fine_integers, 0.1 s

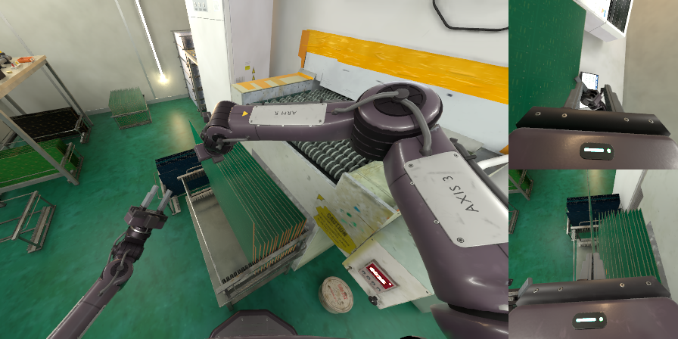R 634 146 914, 60 32 -73, 48 -88 0, 1. L 514 304 853, 75 -43 51, -26 51 82, 40. Base. Head -2 44. Camera 138 0 1318, 71 -2 -70, -3 -100 0
63367,14581,91394,-26805,-6852,-10624,140,51415,30382,85255,8209,6754,6608,4044,0,0,0,-301,7712

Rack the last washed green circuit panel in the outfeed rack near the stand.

63356,14590,90593,-26767,-6703,-10765,0,51304,30377,85250,8205,6752,6607,4044,3,-2,-1,-301,7708
